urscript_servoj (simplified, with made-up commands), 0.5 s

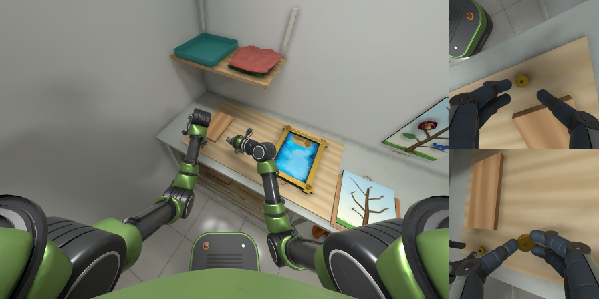R joints -11 1 120 38 -63 120, 576 -51 901, 54 18 -82, -33 -85 -41, 15, tips 0 -16 143, 12 17 145, -12 17 145. L joints -14 24 95 -27 -89 -142, 634 139 866, -1 0 -100, 86 51 -1, 35, tips 0 27 145, 12 -26 146, -12 -26 147. Torso joints 543. Base. Head 0 55. Camera 106 0 1538, 57 0 -82, 0 -100 0
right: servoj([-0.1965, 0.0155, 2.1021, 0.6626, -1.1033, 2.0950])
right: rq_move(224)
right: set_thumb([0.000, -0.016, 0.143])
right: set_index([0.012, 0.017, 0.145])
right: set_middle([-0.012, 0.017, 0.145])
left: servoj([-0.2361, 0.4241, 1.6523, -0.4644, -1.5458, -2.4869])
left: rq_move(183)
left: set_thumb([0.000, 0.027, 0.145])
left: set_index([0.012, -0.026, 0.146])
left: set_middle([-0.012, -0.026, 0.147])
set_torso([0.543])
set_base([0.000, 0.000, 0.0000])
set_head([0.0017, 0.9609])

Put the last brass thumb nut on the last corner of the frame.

right: rq_move(255)
right: set_thumb([0.000, 0.002, 0.136])
right: set_index([0.012, 0.000, 0.139])
right: set_middle([-0.012, 0.001, 0.139])
left: servoj([-0.2370, 0.3791, 1.6129, -0.4706, -1.4615, -2.4444])
left: set_middle([-0.012, -0.026, 0.146])
set_base([0.000, 0.000, 0.0004])
set_head([0.0014, 0.9598])
